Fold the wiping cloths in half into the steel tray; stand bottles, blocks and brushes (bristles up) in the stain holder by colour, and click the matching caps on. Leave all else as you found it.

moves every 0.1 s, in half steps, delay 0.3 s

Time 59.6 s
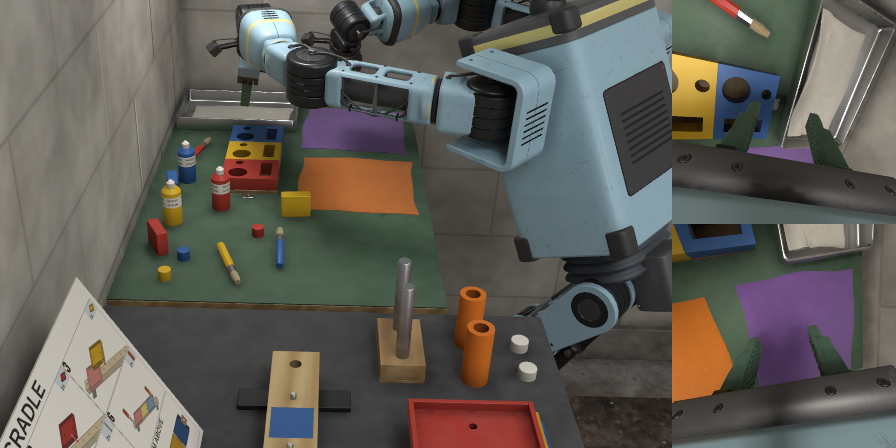C530 R502687738486593535499465594054e581634747 L451687737487593536500464593054e490642647

R536508445489502495500 L538508445487502495500
R542510434485502494500 L544510436487502495500
R547510431485502494500 L547510433487502495500
R548510429485502494500 L549510433485502494500
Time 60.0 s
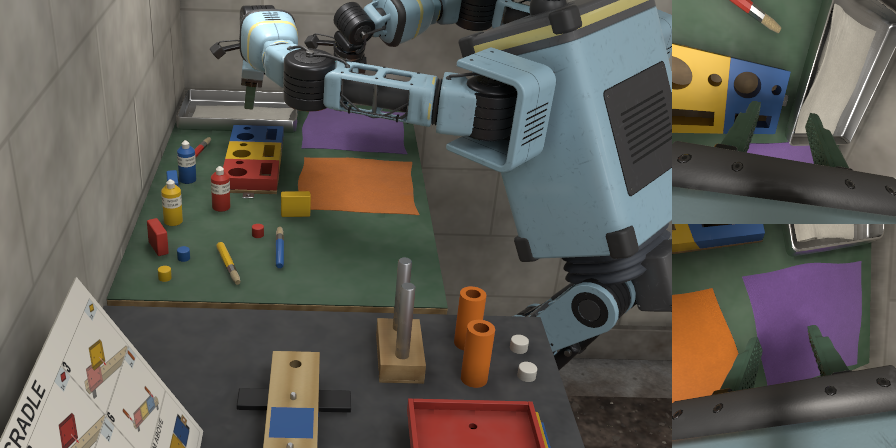C530 R506688733488594532499468595054e582634749 L455688732488594532499468595054e489642642

R546510429485502494500 L549510433483502494500
R545510431485502494500 L549512433483500494500
R545510431485502494500 L549512433485500494500
R546510429485502494500 L549510433485502492500
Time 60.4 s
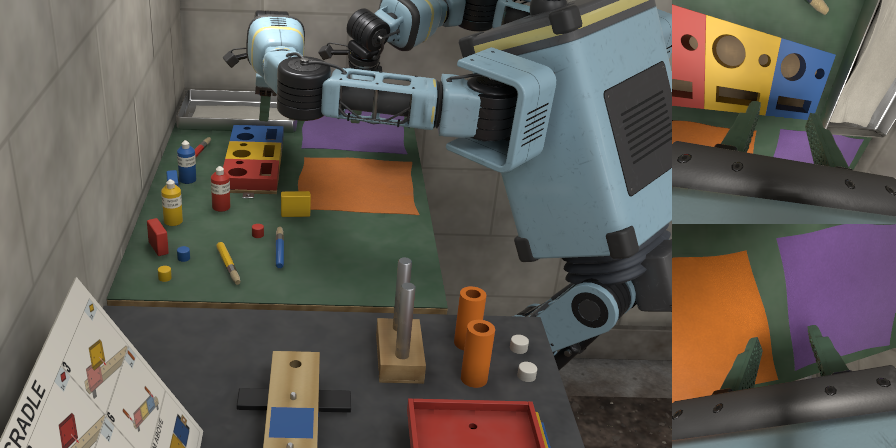C530 R515690718491597522499478598054e583636751 L465690718492597523500477597054e487642630

R546510429485502494500 L547510433485502492500e500494457
R545512431485502492500 L546512435485502494500e501496459
R544516434485500494500 L545516439485502494500e502498464
R540530446488500497500 L539530450489500495500
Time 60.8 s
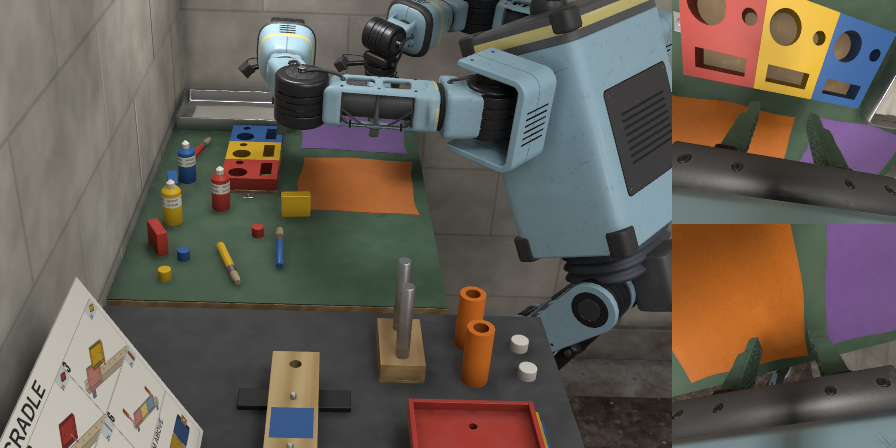C530 R525692703495599511500489599054e582638751 L475692704496599511500489599054e486642620

R534548461 L532548462493500496500
R527560472499500498500 L526560475
R521562480 L523562483
R516548485498500500500 L515548487
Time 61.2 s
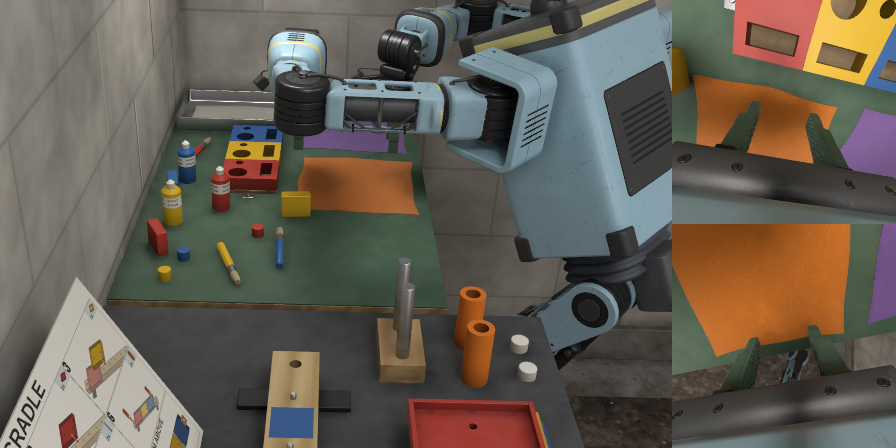C530 R535697689499600501501499600054e582643749 L484697691499600502501498600054e486641612

R510530492 L510530494
R505516497 L505514497
hold
hold
